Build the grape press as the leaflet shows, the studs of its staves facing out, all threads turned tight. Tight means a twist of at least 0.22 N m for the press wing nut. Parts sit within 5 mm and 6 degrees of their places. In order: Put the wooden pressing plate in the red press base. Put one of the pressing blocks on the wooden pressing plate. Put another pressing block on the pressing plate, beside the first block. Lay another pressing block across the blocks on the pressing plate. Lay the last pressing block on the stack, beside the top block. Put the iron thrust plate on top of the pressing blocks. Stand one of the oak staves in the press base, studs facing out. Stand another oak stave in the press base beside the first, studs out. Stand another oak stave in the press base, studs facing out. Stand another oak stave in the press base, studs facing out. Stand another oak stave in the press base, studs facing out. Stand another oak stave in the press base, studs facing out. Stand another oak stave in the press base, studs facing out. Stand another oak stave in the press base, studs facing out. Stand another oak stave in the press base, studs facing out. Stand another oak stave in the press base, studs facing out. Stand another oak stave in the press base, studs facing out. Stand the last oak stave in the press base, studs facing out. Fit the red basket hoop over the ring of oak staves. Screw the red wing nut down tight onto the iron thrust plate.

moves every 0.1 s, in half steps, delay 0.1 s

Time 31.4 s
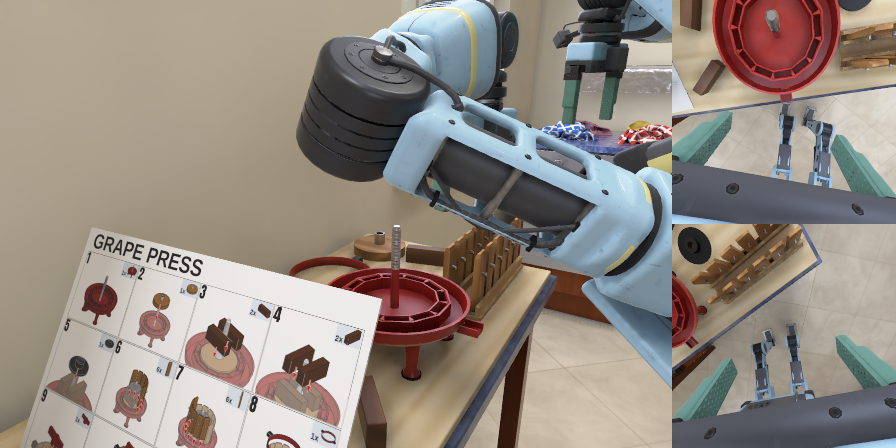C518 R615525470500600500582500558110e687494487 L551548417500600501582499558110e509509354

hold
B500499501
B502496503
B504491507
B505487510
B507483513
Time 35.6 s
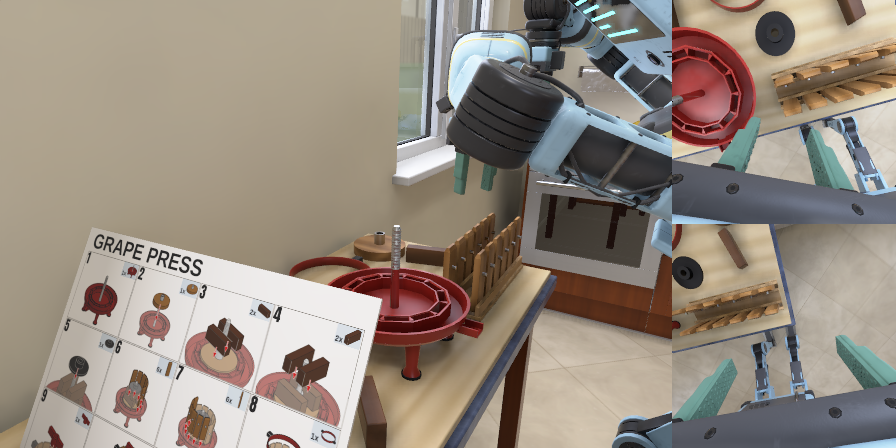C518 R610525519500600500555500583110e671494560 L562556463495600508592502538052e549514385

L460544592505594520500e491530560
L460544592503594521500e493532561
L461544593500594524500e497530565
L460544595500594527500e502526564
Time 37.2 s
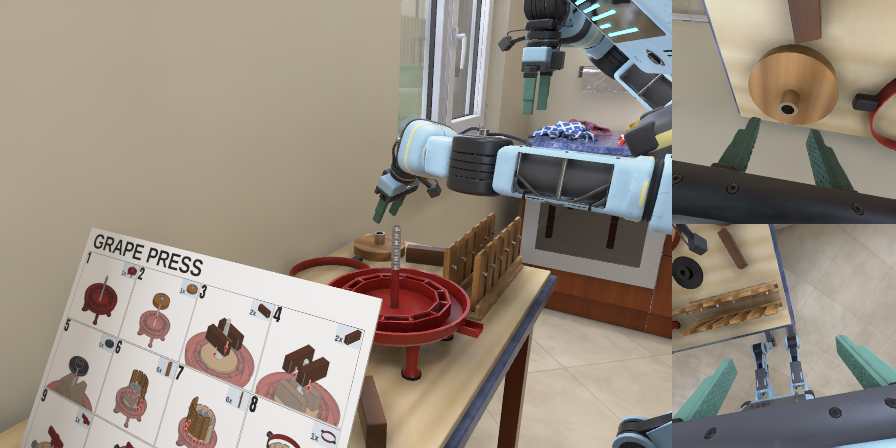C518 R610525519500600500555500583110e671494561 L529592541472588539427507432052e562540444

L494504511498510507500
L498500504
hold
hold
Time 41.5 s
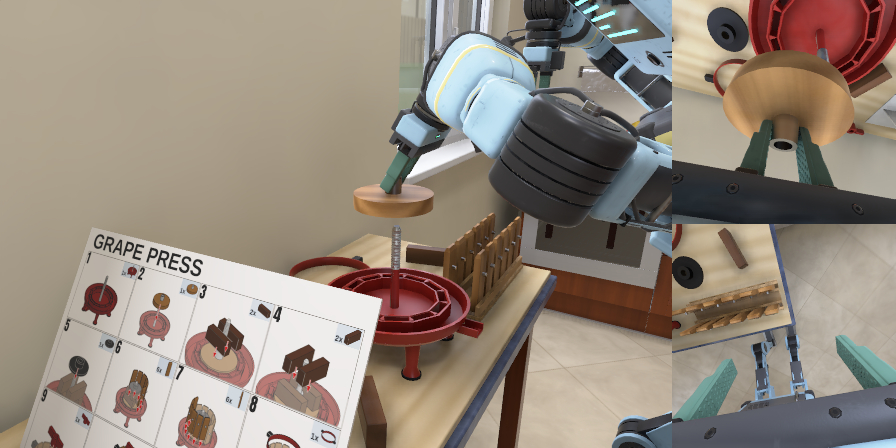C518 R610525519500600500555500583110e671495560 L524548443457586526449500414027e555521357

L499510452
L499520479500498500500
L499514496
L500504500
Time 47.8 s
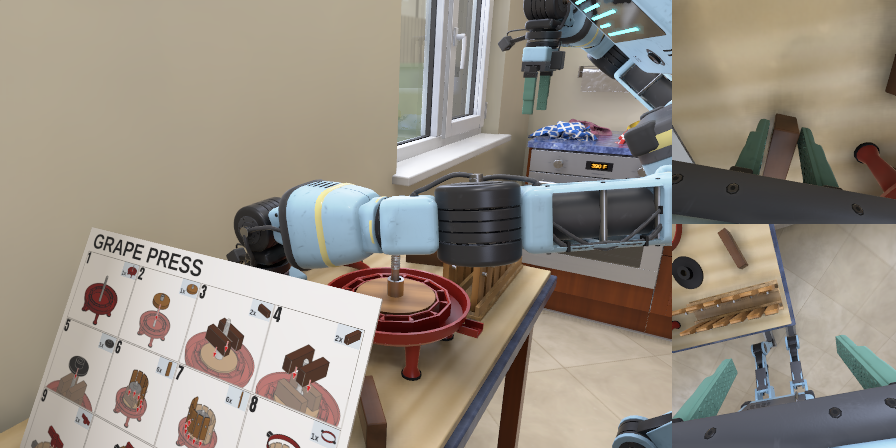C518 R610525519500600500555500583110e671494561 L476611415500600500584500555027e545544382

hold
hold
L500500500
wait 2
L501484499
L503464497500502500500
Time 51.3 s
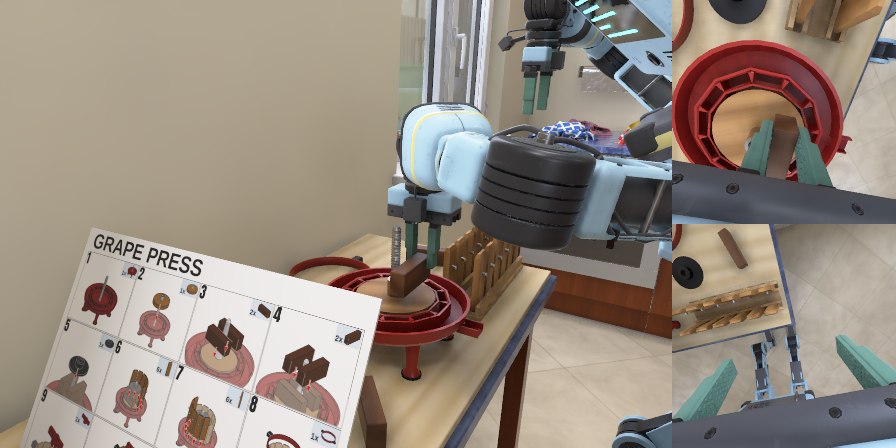C518 R610525519500600500555500583110e671495560 L538582438501600500583500445025e551530362

L501524499
L500514500
hold
hold
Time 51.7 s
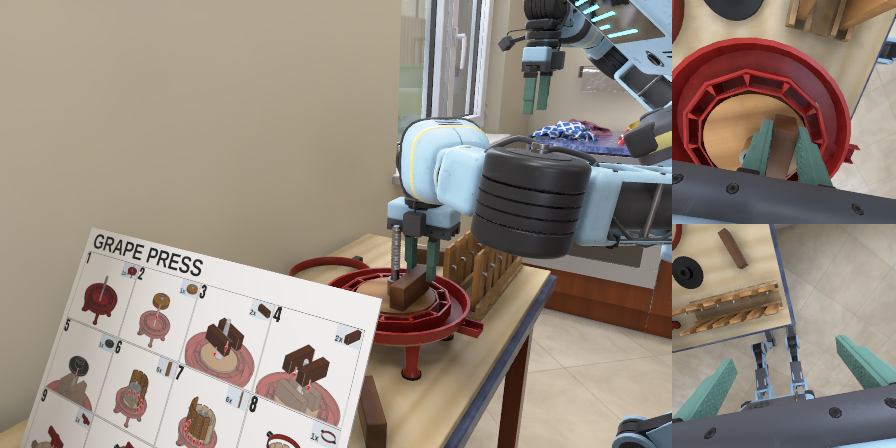C518 R610525519500600500555500583110e671495560 L538587437500600500583500445025e550532362

hold
L500502500500500500510
L500502500500500500508
hold
hold
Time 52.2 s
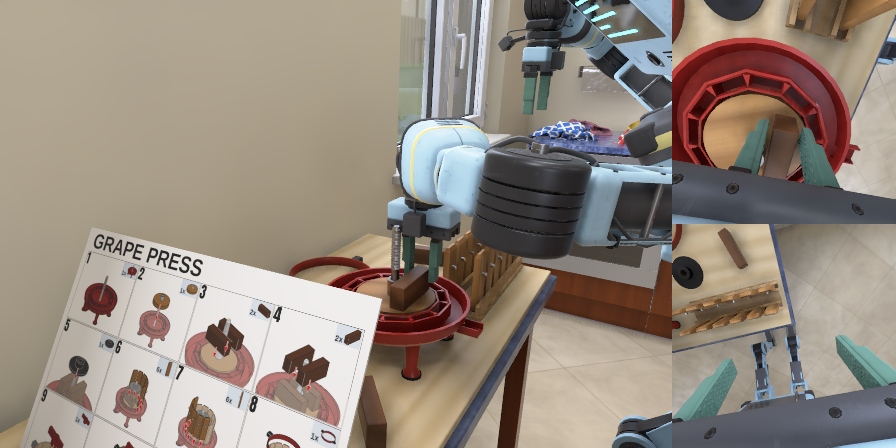C518 R610525519500600500555500583110e671495560 L538587437500600500583500445034e550532362

L500492500
L501478501
L504458510500506500500
L509440527500512500500e495472524
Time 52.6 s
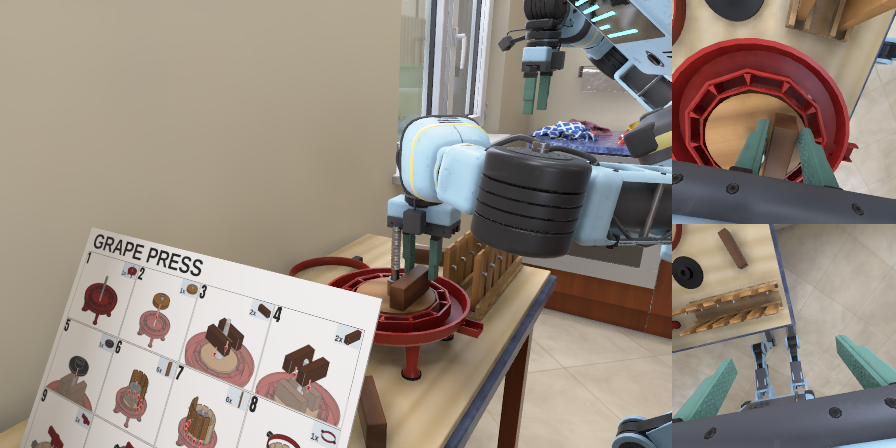C518 R610525519500600500555500583110e671495560 L538585438500600500583500445033e550531362

L515438554500524500500e488464552
L525454586500538500500e483464579
L533480606499548501515
L537502613500554503500
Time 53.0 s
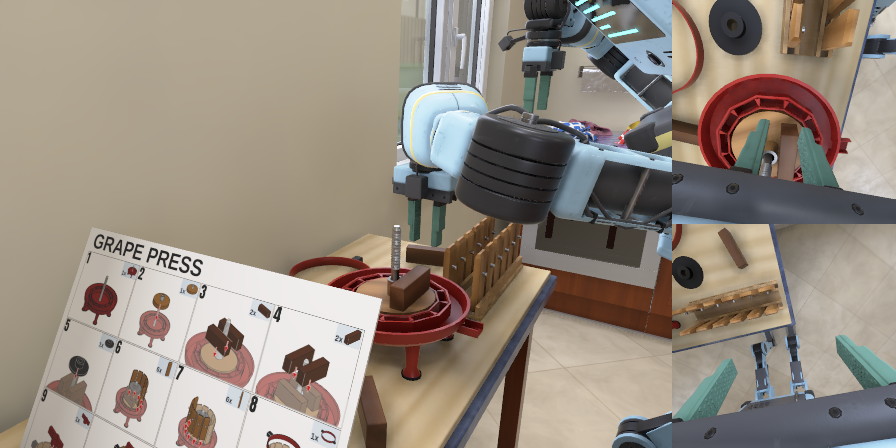C518 R610525519500600500555500583110e671495560 L541573449501600501572500430033e548524373

L537514616501554501500
L537518616500554500500e498502616
L537520616500554500500e508500618
L537520616500552500500e515510614
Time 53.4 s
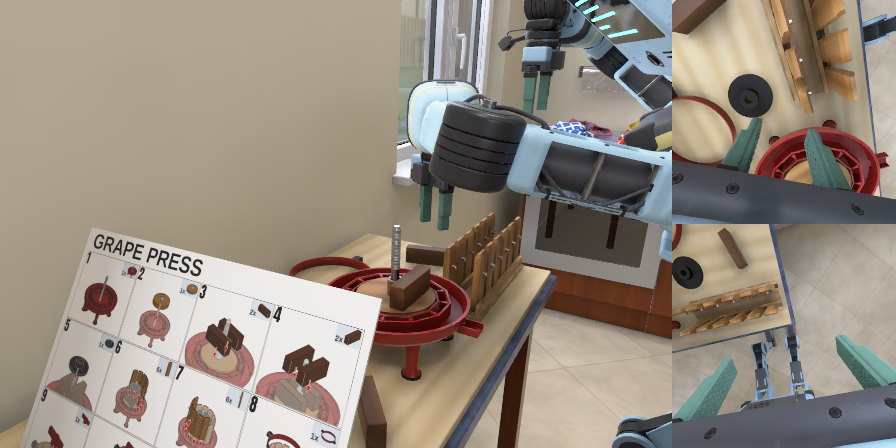C518 R610525519500600500555500583110e671495560 L549575475500600500538500407048e546524398

L537522616501552501500e524514614
L535528615503552500500e531520610
L533542609501550501500e537524605
L530560600501546501500
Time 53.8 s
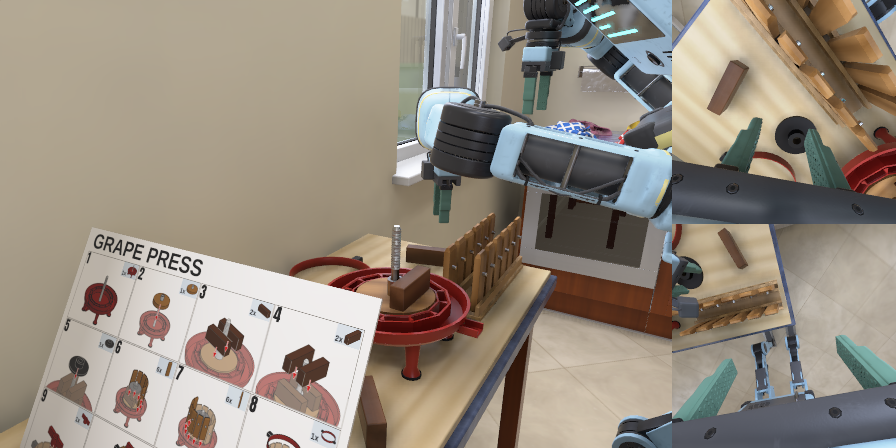C518 R610525519500600500555500583110e671495560 L558580500500600500498500400048e552526424

L524574582501538501500
L515584554500524500500
L506576530500514500500
L500554511503506500500
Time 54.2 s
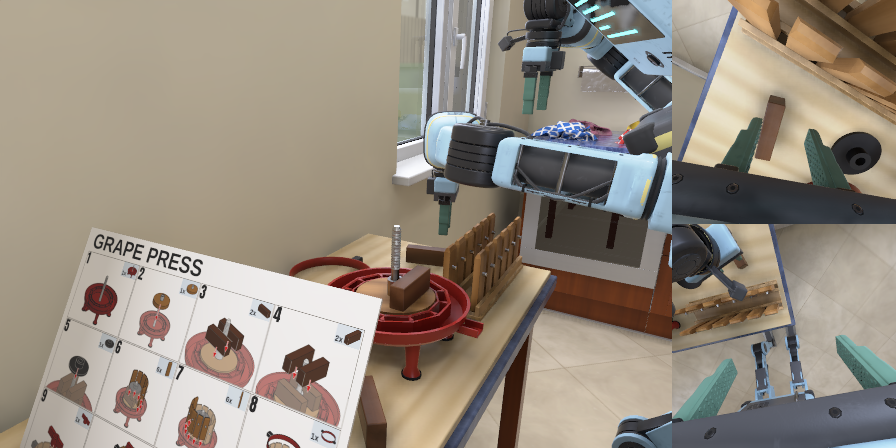C518 R610525519500600500555500583110e671495560 L564596518499600499470499405048e560536442

L500530503e500508500
L499512499e499500499
hold
hold
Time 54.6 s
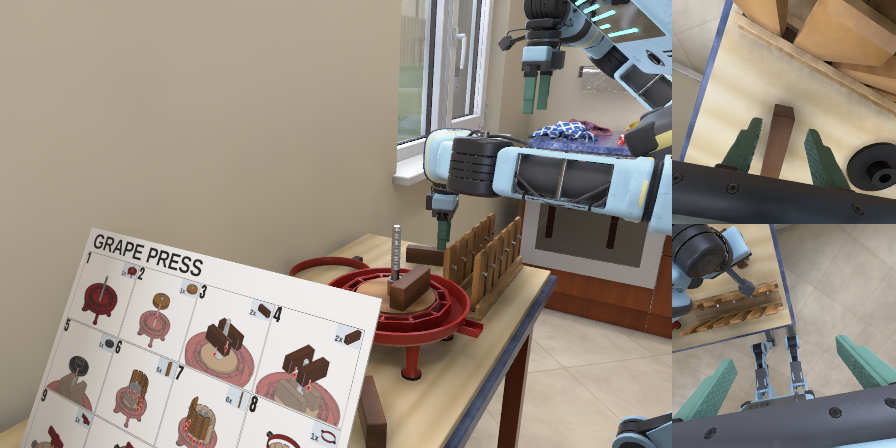C518 R610525519500600500555500583110e671494560 L564603520499600500467500406048e561540443

hold
hold
L501512501
L504526504
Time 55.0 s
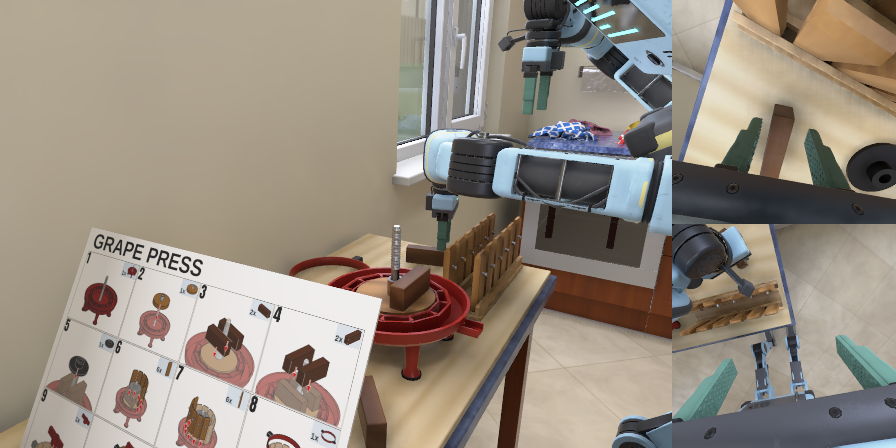C518 R610525519500600500555500583110e671494560 L564604520499600500467500405048e561540443

L504534504
L501532501500498500460
L499520499500498500460
L499508499500500500460
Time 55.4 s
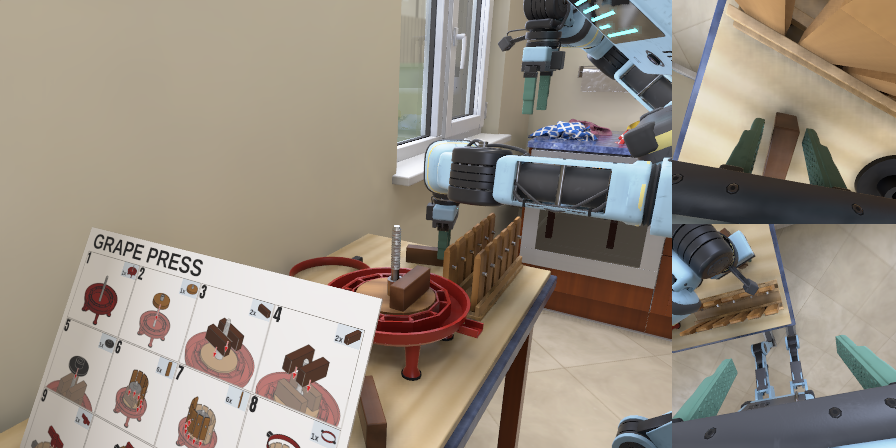C518 R610525519500600500555500583110e671494560 L564610520499600500468500405036e562544444

L500502500500500500471
hold
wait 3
L499488499
L499470496
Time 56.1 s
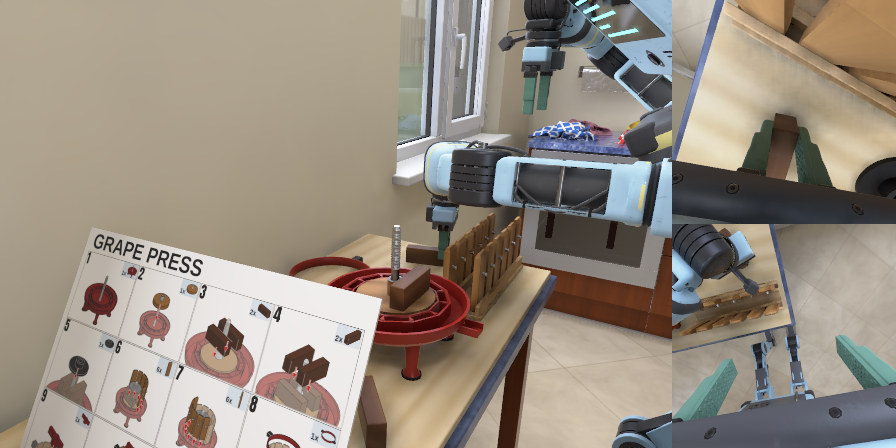C518 R610525519500600500555500583110e671494560 L564611520499600500468500405025e562544444

L493444490500496500500e491464487
L488426478499488501500e485452475
L478416455500476500500e472450455
L466420434499466499500e463454431
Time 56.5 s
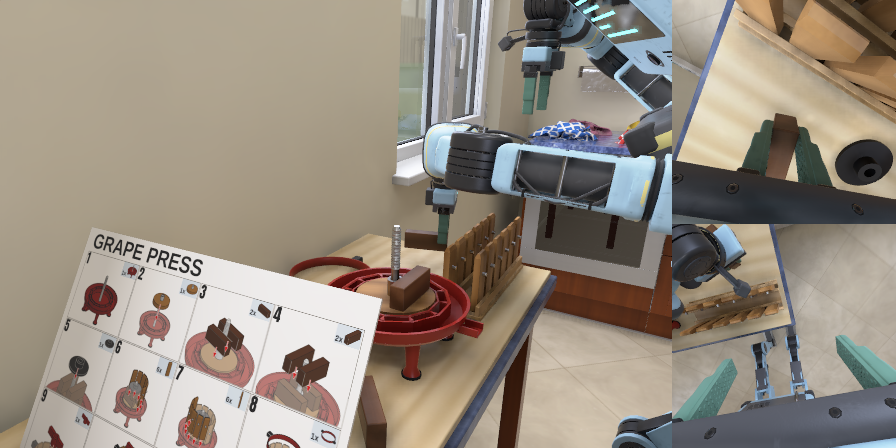C518 R610525519500600500555500583110e671495560 L562597516499600500474500403025e560538441

L455434416499458499500e461460419
L450448405500452500500e460468404
L447462399500450500500e466478401
L446472397499448499500e473482397
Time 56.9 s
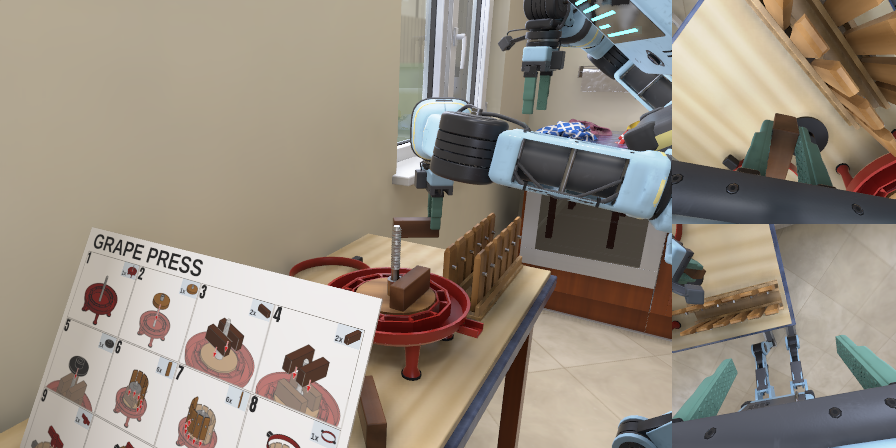C518 R610525519500600500555500583110e671494560 L552584498499600501507501400025e551529423

L446474397499448499500
L446474397500448500500
L446474397500448500500
L446476397499448499500e501488404
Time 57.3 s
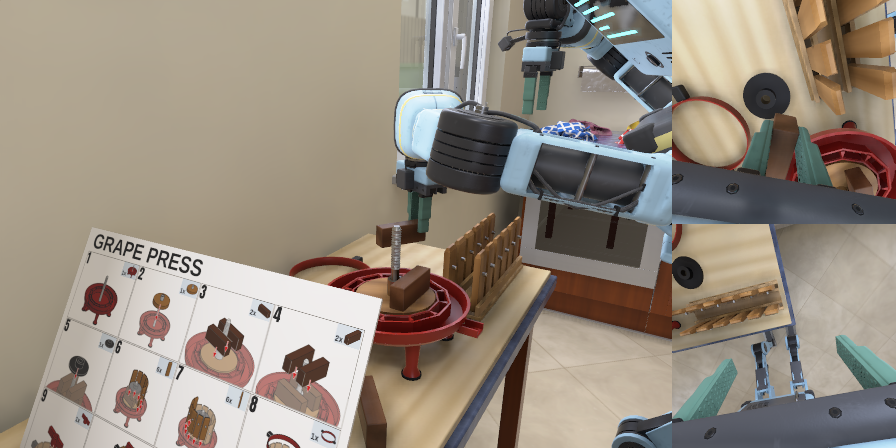C518 R610525519500600500555500583110e671495560 L540578475499600501546501411025e546526401

L446476397499448499500
L447478405499450501500
L456496418499458501500
L467510438500468500500
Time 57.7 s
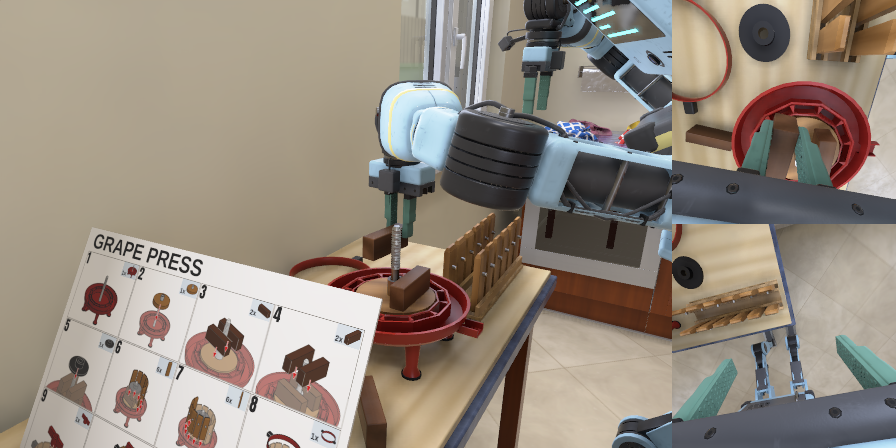C518 R610525519500600500555500583110e671495561 L529573453500600501576501435025e546525380

L480522464500482500500
L492524486500492500500
L497516497
L500506500
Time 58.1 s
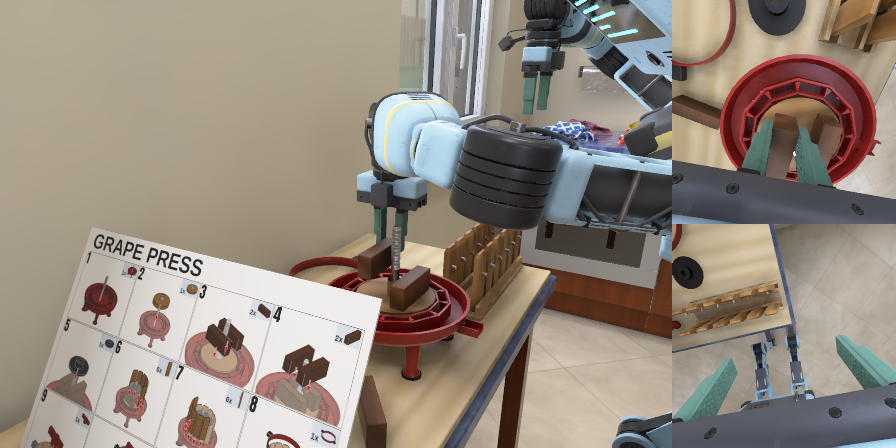C518 R610525519500600500555500583110e671495560 L525578446500600501584500445025e548528372

L500500500
hold
L500502500
L501510499497502500500e501494499
L503520497
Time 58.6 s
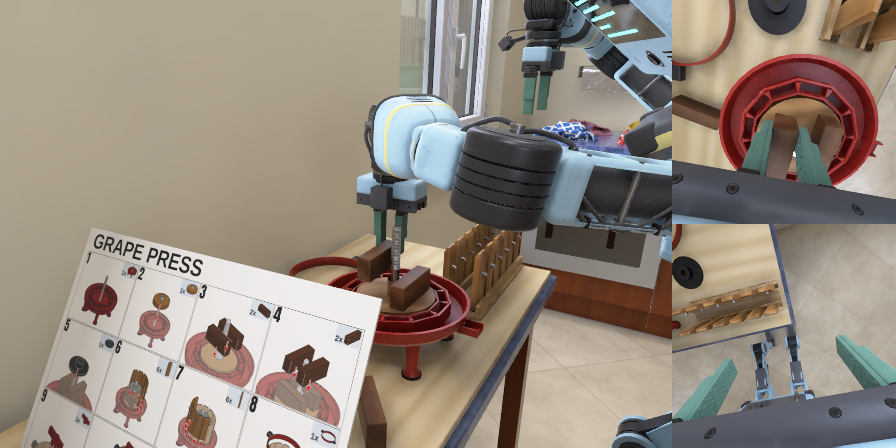C518 R610525519500600500555500583110e671495560 L525579446500600501584500445025e547528372

L503528500
L501534499
L500530500
L500524500
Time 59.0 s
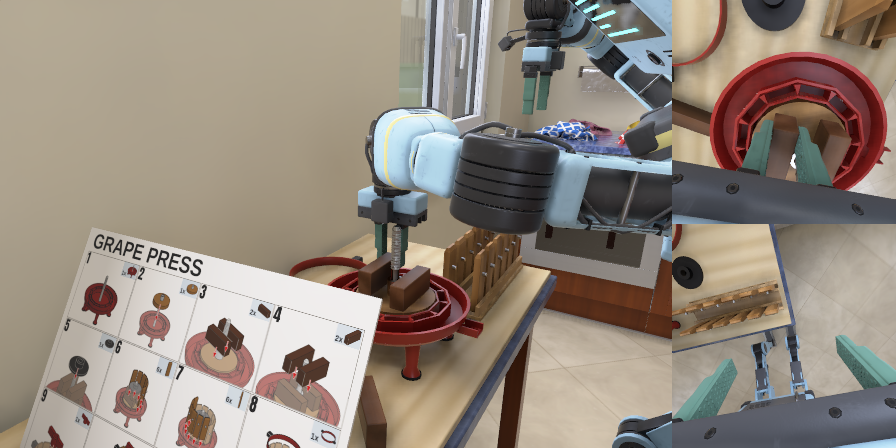C518 R610525519500600500555500583110e671494561 L525585445500600499583500444025e547529372

L500514500
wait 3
L500500500
hold
hold
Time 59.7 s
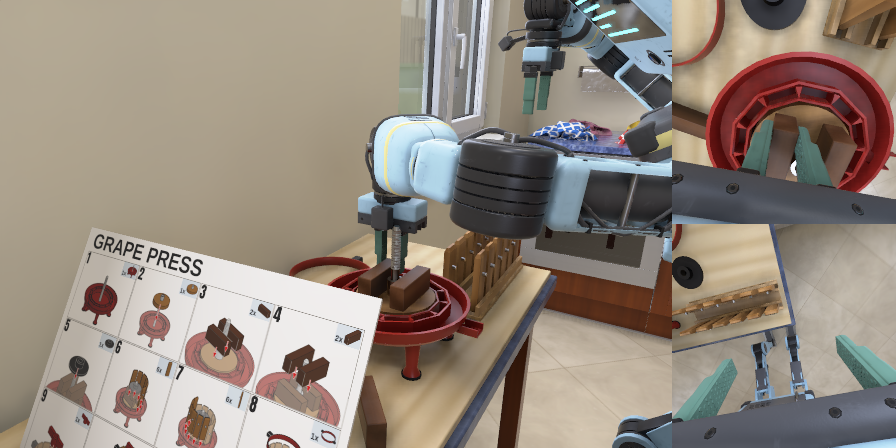C518 R610525519500600500555500583110e671494561 L525587445500600500583500444025e547531372

hold
L500500500500500500510
L500500500500500500508
hold
hold
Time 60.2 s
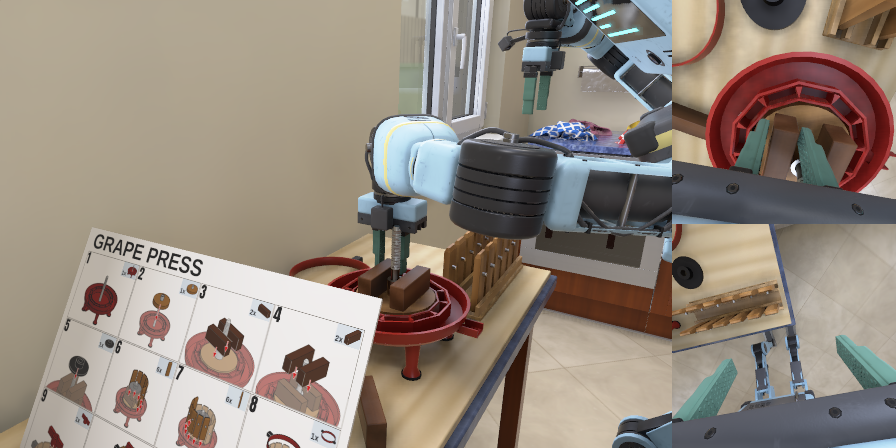C518 R610525519500600500555500583110e671494561 L525587446500600500583500444033e547531372

L500496500
L500486500
L497468500500498500500
L493448501500492500500
L480444502500478500500
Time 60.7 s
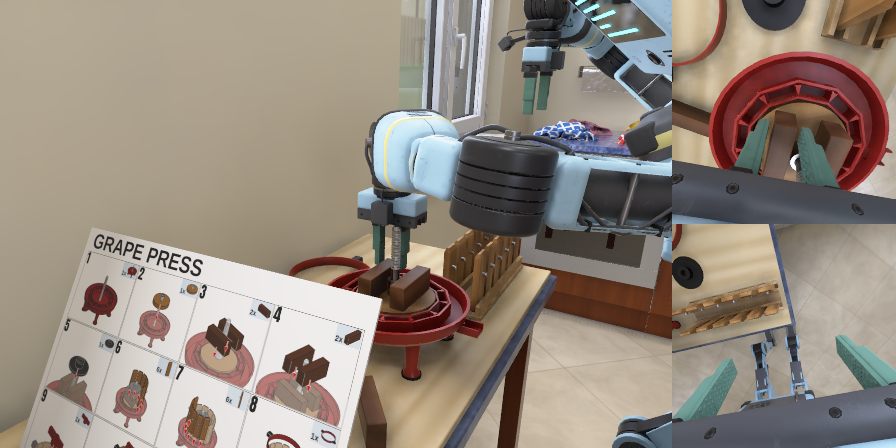C518 R610525519500600500555500583110e671494561 L525584445500600500583500445033e547530372

L459462503500456500500
L437482506500436500515e496486528
L420504508500422500500e494490538
L412516508500412503500
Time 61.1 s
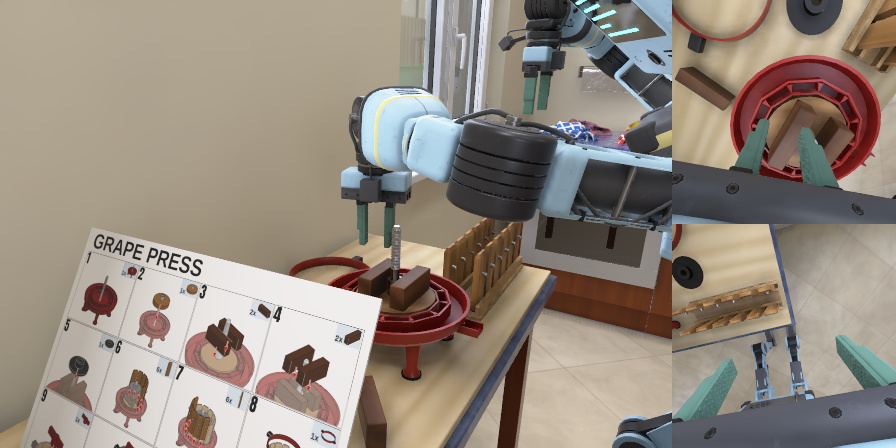C518 R610525519500600500555500583110e671494561 L517575446500600500596500474037e547526376

L411528506500408503500
L413542507501412501500
L420566508501418501500
L433584507500432500500
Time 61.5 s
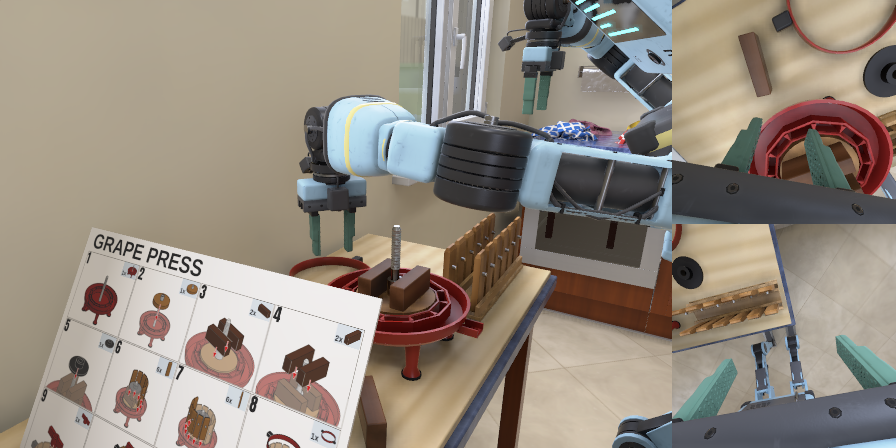C518 R610525519500600500555500583110e671494561 L497581448500600500592500540048e545529388

L457590504500456500500e497542541
L477582502500478503500e499534520
L490558501500492503500e498524513
L499534501
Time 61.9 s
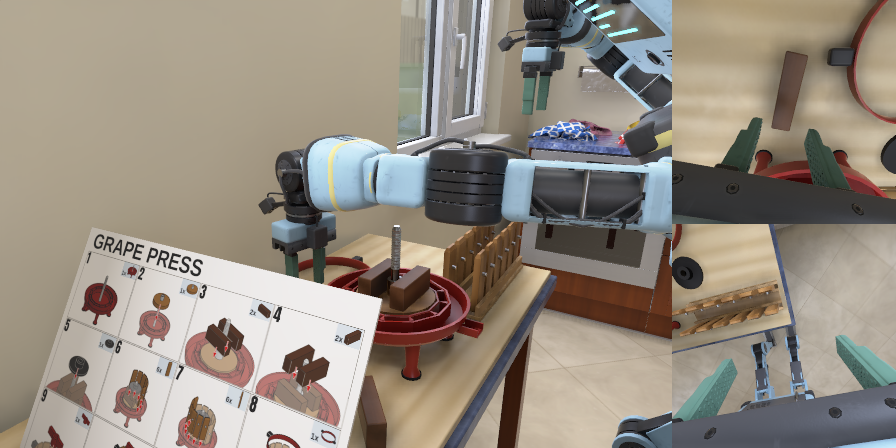C518 R610525519500600500555500583110e671494561 L487599449500600500571500570048e544537397

L500514500
L500504500500500500500
L500500500
hold
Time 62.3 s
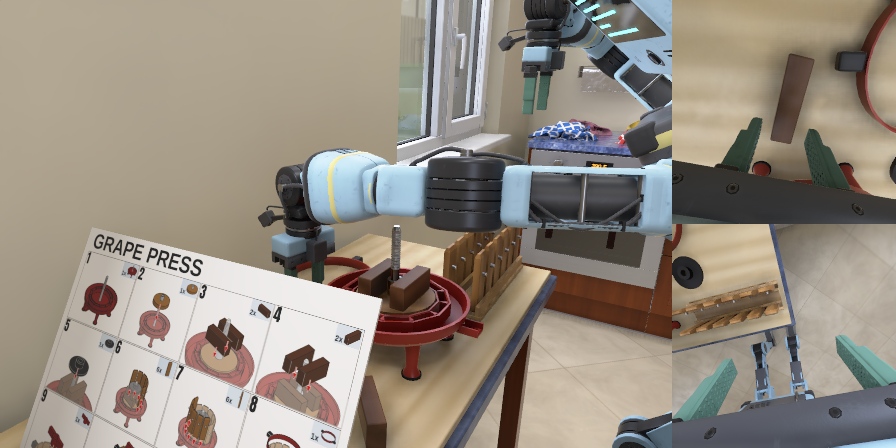C518 R610525519500600500555500583110e671494561 L487603449500600500571500571048e544539398

L500506500
L500518500
L500530500500498500500
L500534500
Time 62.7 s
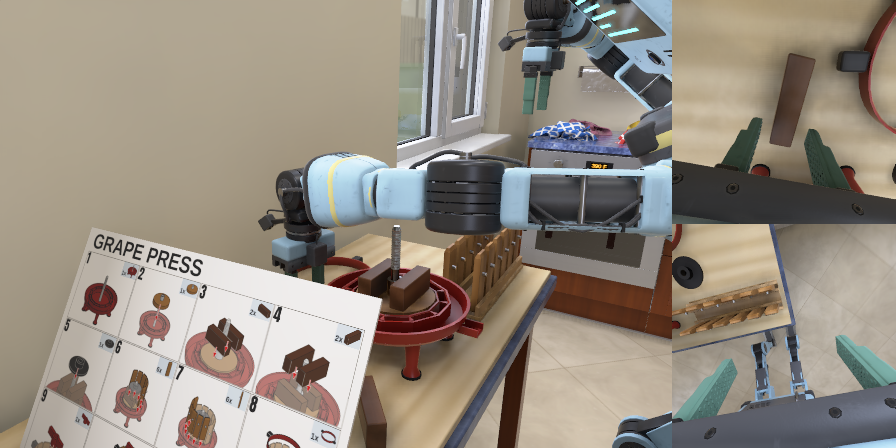C518 R610525519500600500555500583110e671494561 L487606449500600500571500571048e544540398

L499528501500500500460
L500516500500500500460
L500504500500500500460
L500500500500500500466
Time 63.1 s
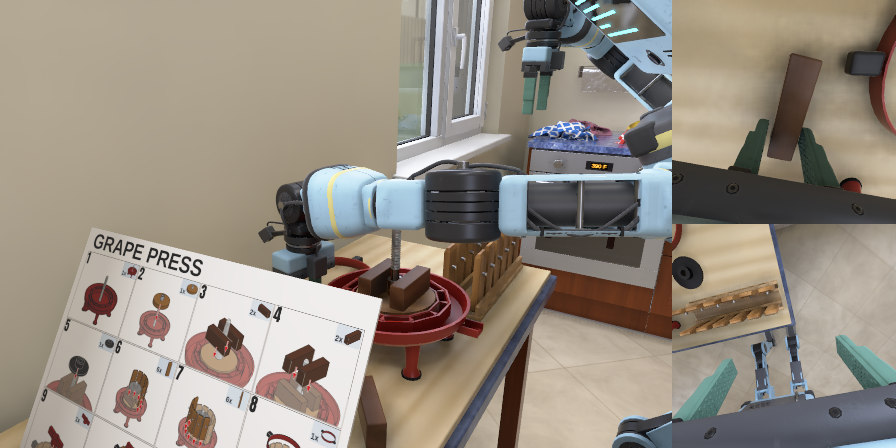C518 R610525519500600500555500583110e671494561 L487611449500600500570500571028e544543399

hold
hold
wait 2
L500488500
L500470500
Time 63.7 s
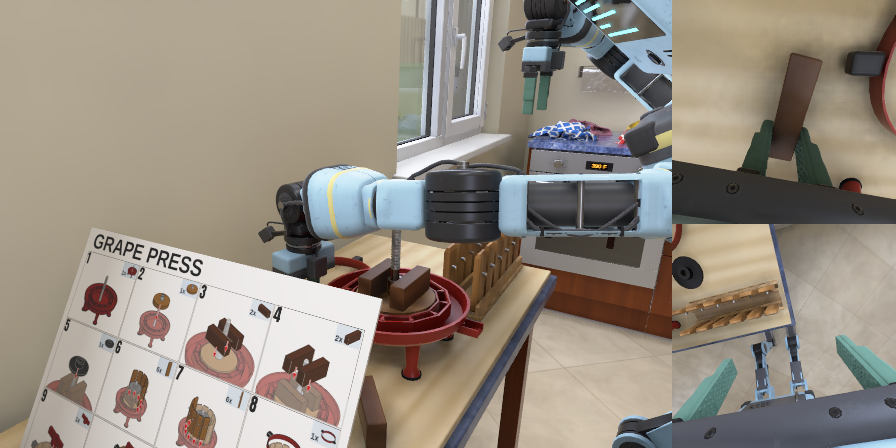C518 R610525519500600500555500583110e671494561 L487611449500600500570500571025e544543399

L500442500
L501418499
L504398499e502446493
L511388498
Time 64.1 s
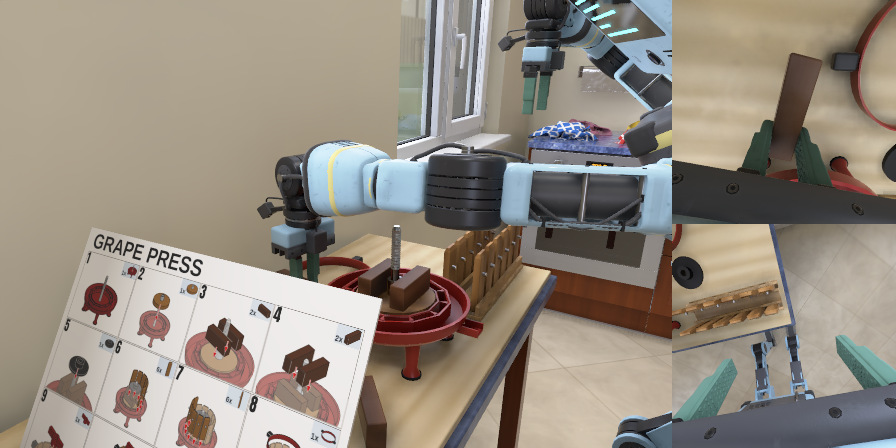C518 R610525519500600500555500583110e671494561 L487596449500600500570500571025e544538398

L534392496
L557404494500498500500
L581422490500496500500
L598438488499496499500e514462433
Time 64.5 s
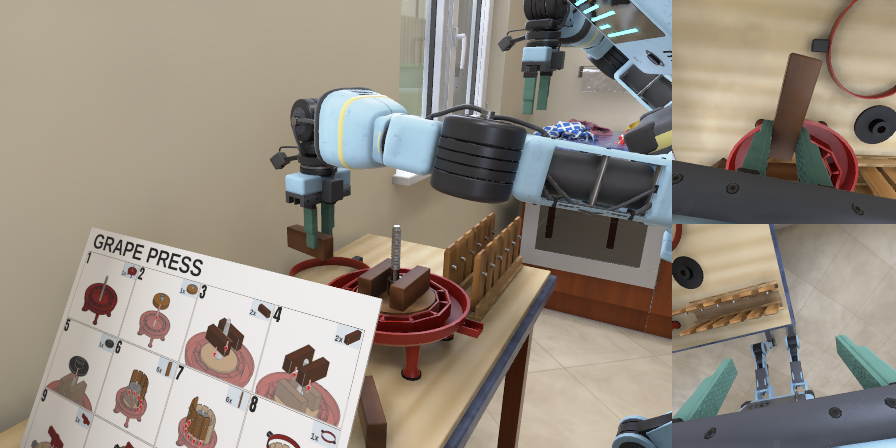C518 R610525519500600500555500583110e671494560 L496574448499600500569501572025e545527391

L608458484499494499500
L614474485500494497500
L617490482500492497500
L614502479500490497500e515500445
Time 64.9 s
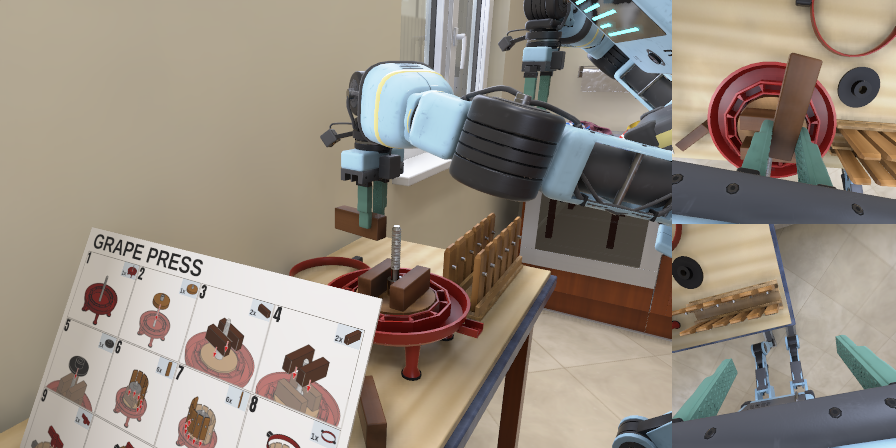C518 R610525519500600500555500583110e671494561 L520565445499600500566501575025e548521376

L601514477500490497500e515500454
L580524475500490497500
L541530476501488499500
L504532477501488499500
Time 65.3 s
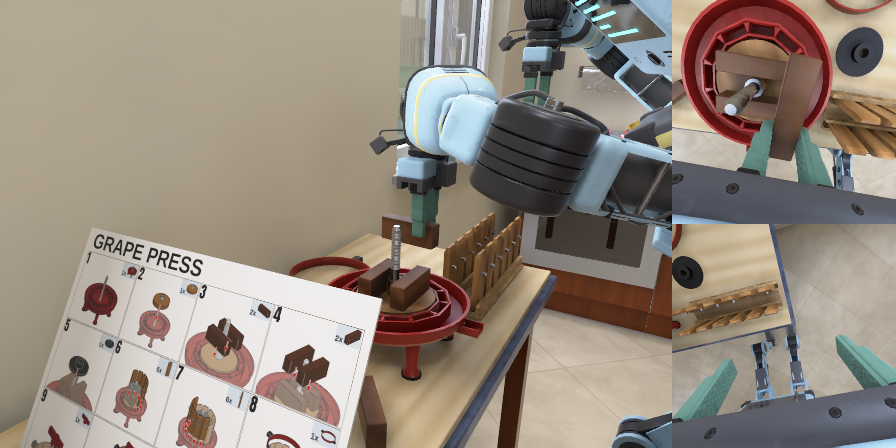C518 R610525519500600500555500583110e671495561 L540569439499600500560500580025e551522365

L484524482499490499500
L478514491
L485506495500498500500
hold
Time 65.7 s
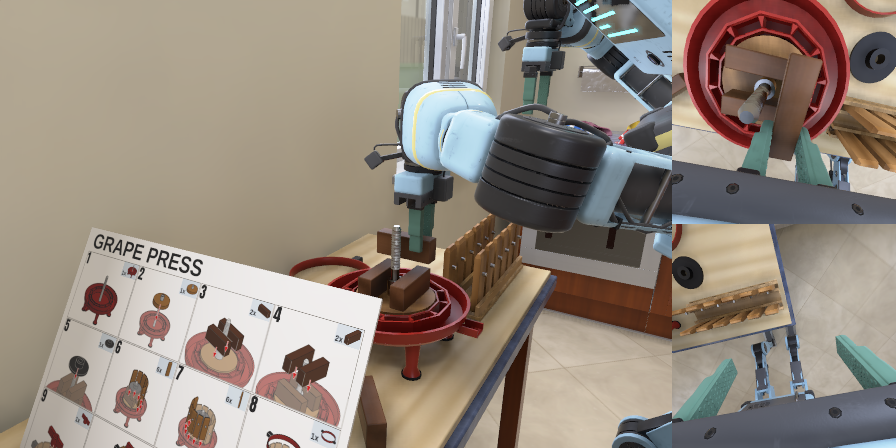C518 R610525519500600500555500583110e671494560 L536573436500600500555500583025e552524362

hold
hold
L500508500
L500518500
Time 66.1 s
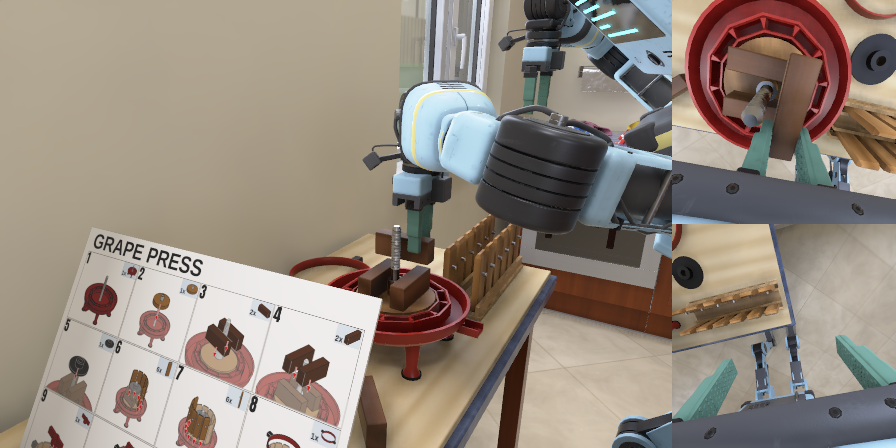C518 R610525519500600500555500583110e671494560 L536573436500600500555500583025e552525361

L499522499501498501500
L499518499
L500510500500500500500
hold
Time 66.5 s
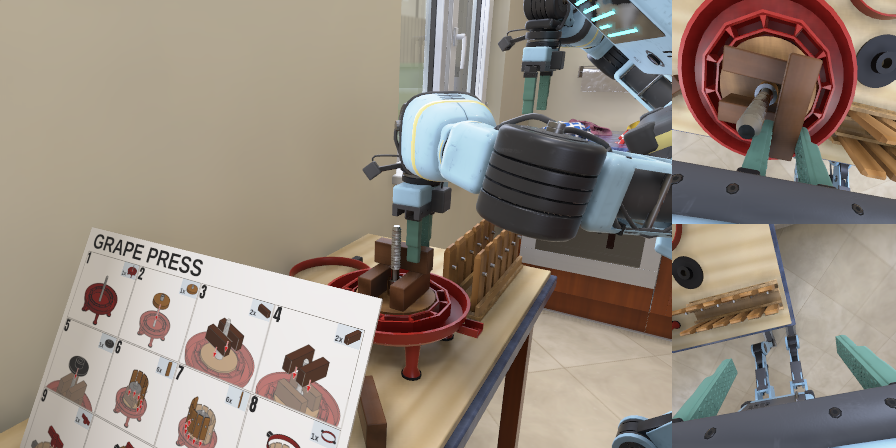C518 R610525519500600500555500583110e671494560 L536577436499600501554500584025e552527361

hold
L500502500
L500504500500500500510
L500504500500500500508
hold
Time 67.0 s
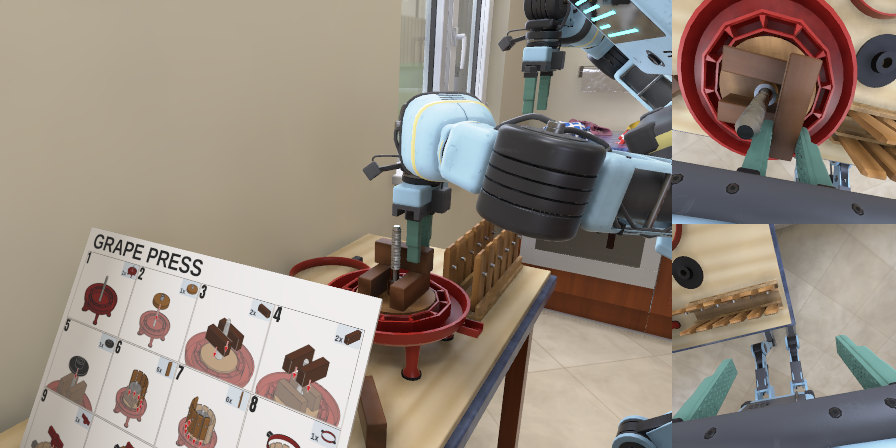C518 R610525519500600500555500583110e671494560 L536578436499600500555500584032e552527361

L500500500
L500496500
L500486500
L500474500
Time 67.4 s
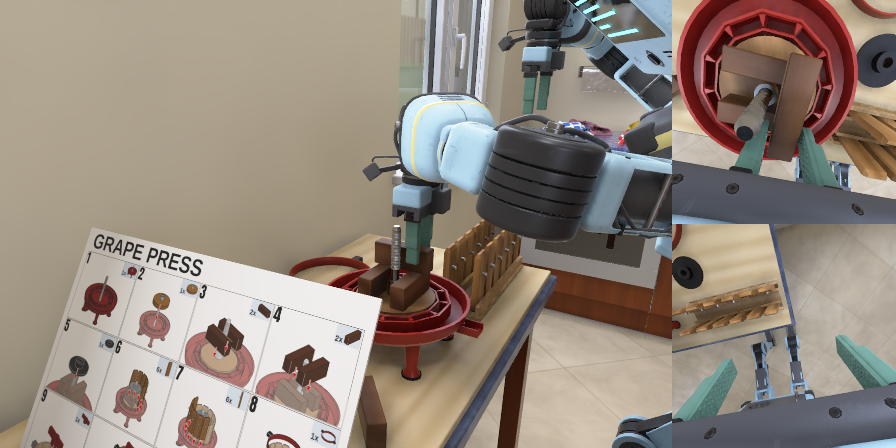C518 R610525519500600500555500583110e671494560 L536577436499600500555500584033e552527361

L500458494500502500500
L501448483500508500500e510478488
L499458457500518500500
L497480432500528500515
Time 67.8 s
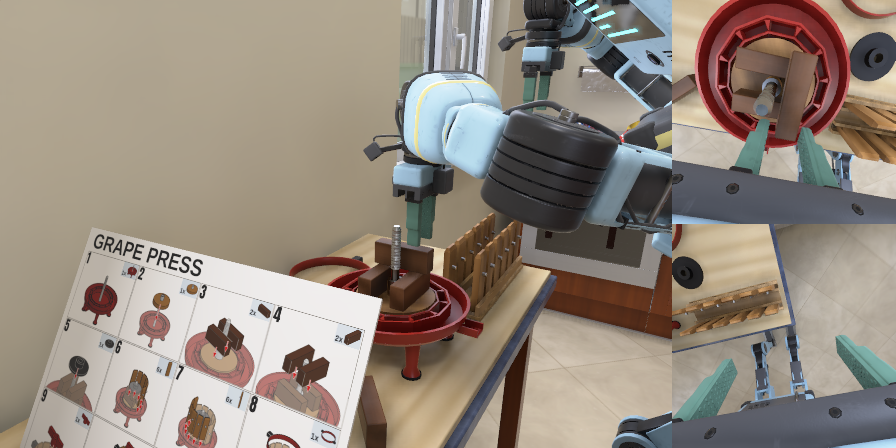C518 R610525519500600500555500583110e671494560 L536568433499600501559500581033e553524360

L489508409499538499500
L478526397497548500500
L466536398500550500500
L456540405500550500500
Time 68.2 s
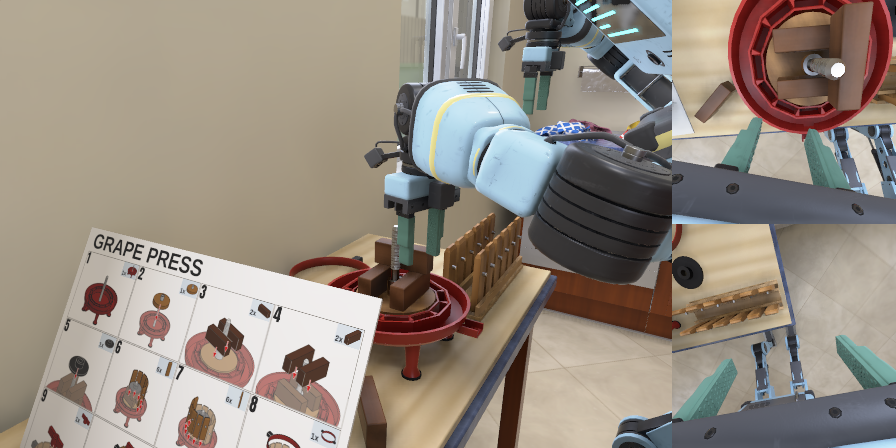C518 R610525519500600500555500583110e671494561 L532570413500600500581500559048e560529345

L444550416499550501500
L438560427499546501500
L440574441500538500500
L447584454500532500500
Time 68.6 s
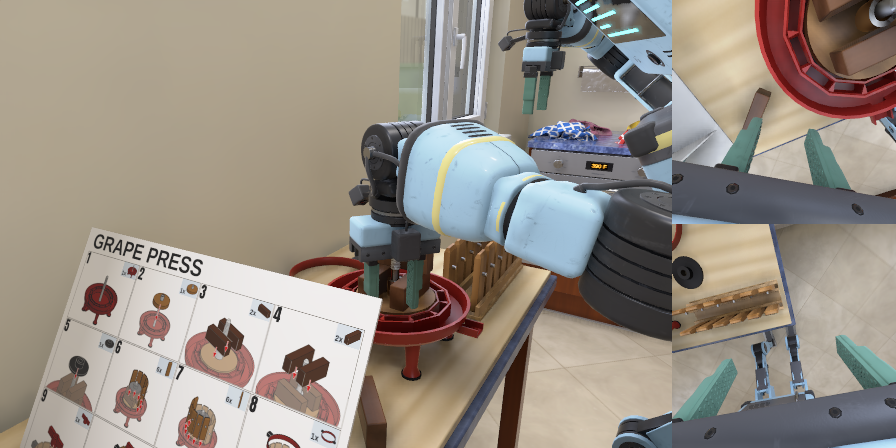C518 R610525519500600500555500583110e671494561 L520582395500600501596500528048e567537335

L460586469499522501500
L475578485499512501500e494506503
L487558495500506500500e494502503
L494536500e497500503
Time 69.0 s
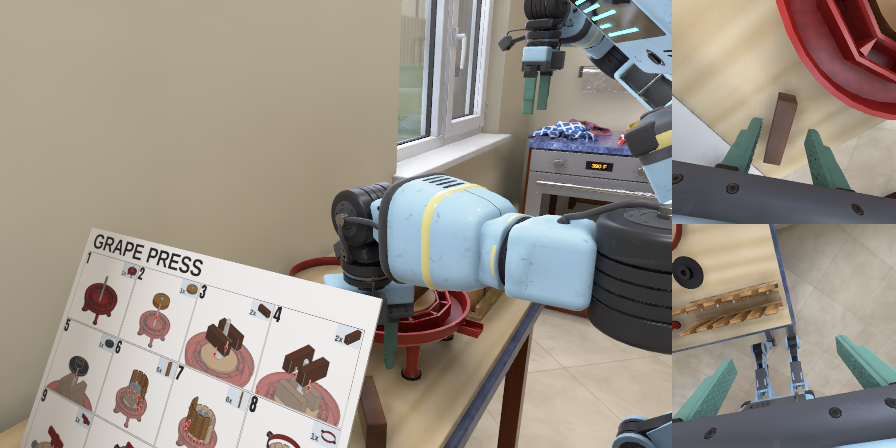C518 R610525519500600500555500583110e671494561 L513600388500600500599500514048e567540335

L500518500
hold
hold
hold
L501514504
